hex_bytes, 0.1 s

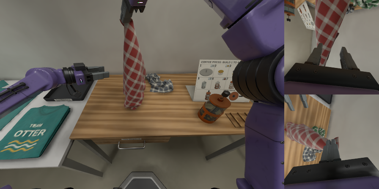R -62 47 448, -37 71 60, -38 -71 60, 2. L -186 249 404, 78 22 59, -60 0 80, 52. Base. Head 0 45. Camera 1404, 0 71 71, 100 0 0

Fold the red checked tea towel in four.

7F77F67F080180A7F3FC17FF7FB80A80E800803732800800800800800
